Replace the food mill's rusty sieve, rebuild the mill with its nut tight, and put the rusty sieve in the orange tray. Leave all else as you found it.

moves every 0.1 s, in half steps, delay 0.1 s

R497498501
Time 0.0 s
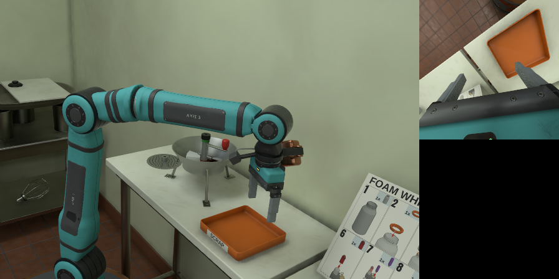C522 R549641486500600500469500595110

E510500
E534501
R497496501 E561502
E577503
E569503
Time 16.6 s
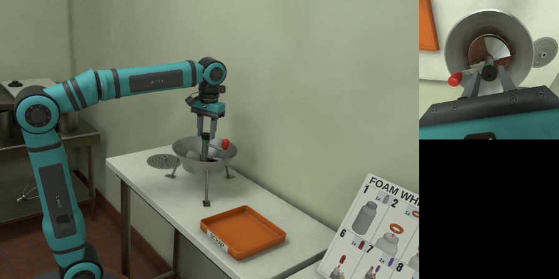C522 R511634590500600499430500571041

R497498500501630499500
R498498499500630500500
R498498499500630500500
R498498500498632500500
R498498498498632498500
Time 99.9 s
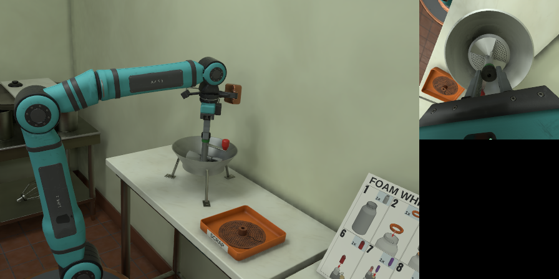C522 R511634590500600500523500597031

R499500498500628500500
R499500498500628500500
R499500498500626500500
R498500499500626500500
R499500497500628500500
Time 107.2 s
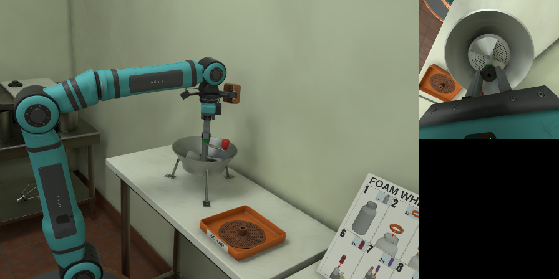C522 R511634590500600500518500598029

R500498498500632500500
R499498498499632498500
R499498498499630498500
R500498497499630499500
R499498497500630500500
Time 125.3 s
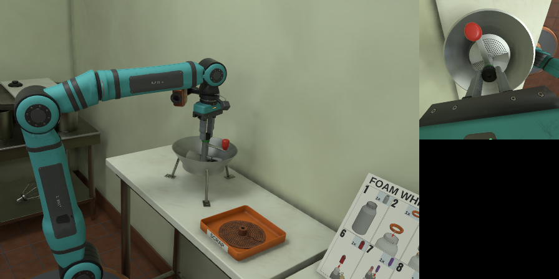C522 R511635590500600500425500434029

R497498500500628500500
R498498499500628500500
R498498499500628500500
R498498500500628500500
R498498500500628500500
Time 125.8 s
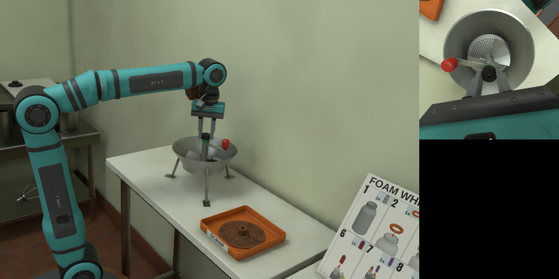C522 R511635590499600500402499519029

R500498500500628500500
R500498500500628500500
R500498500500630500500
R500498500500630500500
R501498498500628500500
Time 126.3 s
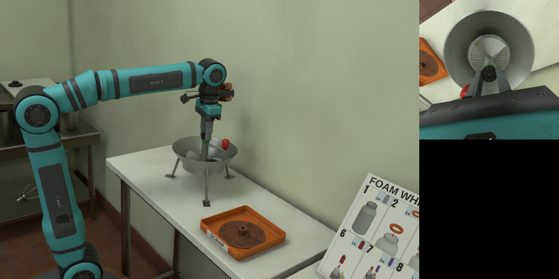C522 R511635590499600500466499594029

R500498498500628500500
R500498498500628498500
R500498498500628498500
R501498497500618500500
R501498497500606500500
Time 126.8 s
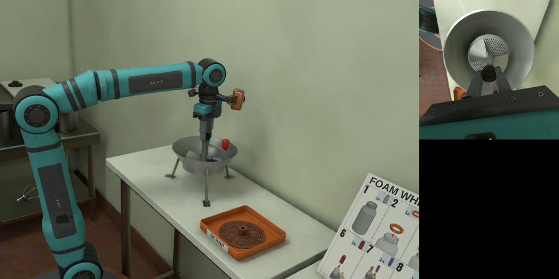C522 R511635590500600501569499573029

R500498497499586499500
R500498497498570499500
R499498497500554500500
R500498496500542500500
R499498496500526500500
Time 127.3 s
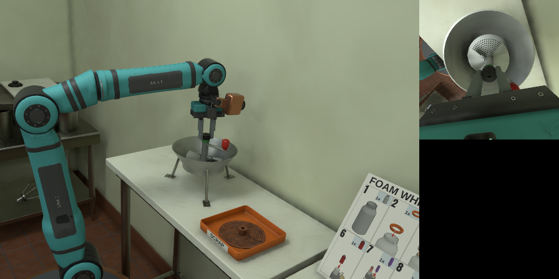C522 R511635590500600500595500531029

R499498498
hold
hold
R498498500500504500516
hold
hold
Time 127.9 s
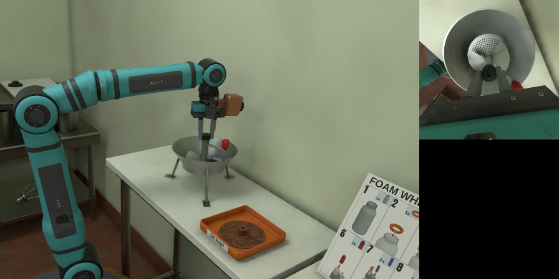C522 R511635590500600500597500524045

hold
R498494500500502500514
R498478500
R498454500
R498424498
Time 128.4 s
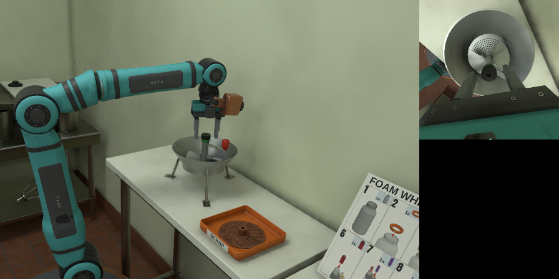C522 R511634590500600500598500522060

R498404498
R498408500
R498428500
R498458500
hold
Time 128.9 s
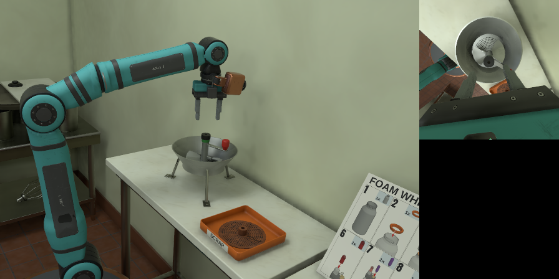C522 R511616590500600500598500522060

hold
R498498500
hold
hold
hold
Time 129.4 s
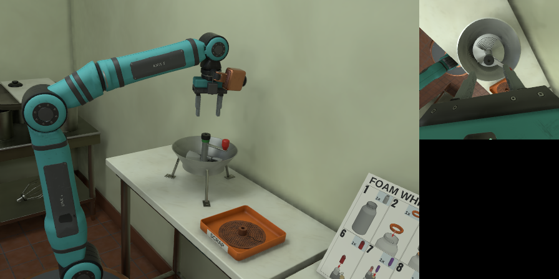C522 R511614590500600500598500522060

hold
hold
hold
hold
hold
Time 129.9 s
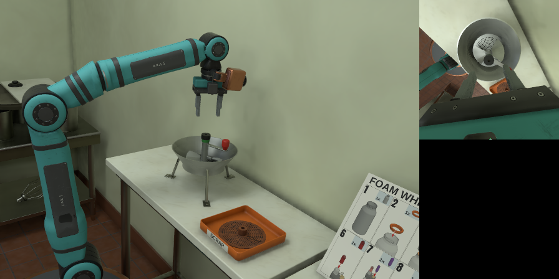C522 R511614590500600500598500522060

done
